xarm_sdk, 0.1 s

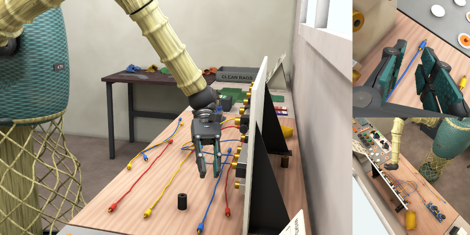R 856 -226 124, 30 -64 -71, -91 -42 0, 26. Camera 1089 -1113 527, -34 90 -27, 94 35 0
arm.set_servo_cartesian([855.9, -225.9, 124.5, -179.7, -45.1, -65.1])
arm.set_gripper_position(198)

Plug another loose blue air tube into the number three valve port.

arm.set_servo_cartesian([858.5, -262.7, 110.1, -179.7, -45.0, -73.8])
